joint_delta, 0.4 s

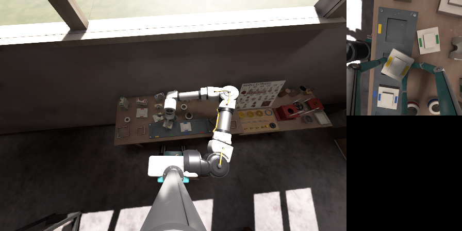R joints 95 22 -108 110 -88 70 -78, 365 38 79, -5 6 -100, 96 -27 -7, 64, tips 0 -61 199, 23 14 200, -23 14 200. Torso joints 402. Base. Camera 46 -6 1062, 36 1 -93, 1 -100 0

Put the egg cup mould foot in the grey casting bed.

R470346519413520502371486t500525499i489482495m511483495 T499
